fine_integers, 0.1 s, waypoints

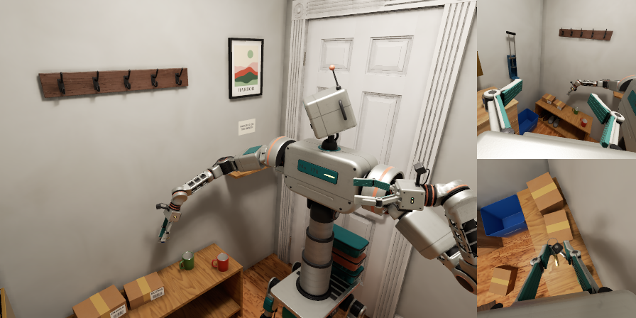R 614 -639 370, 44 -8 -89, -17 -99 1, 36. L 374 301 951, 49 -87 -9, -87 -49 -8, 144. Camera 1151 666 1350, -60 -71 -35, -76 65 0
61361,-63900,36957,30005,-2485,7052,3556,37446,30139,95113,16367,-10474,15740,14400

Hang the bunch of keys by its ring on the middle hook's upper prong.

62207,-64494,46404,29978,-2445,7601,3367,37432,30147,95128,16380,-10471,15731,14400
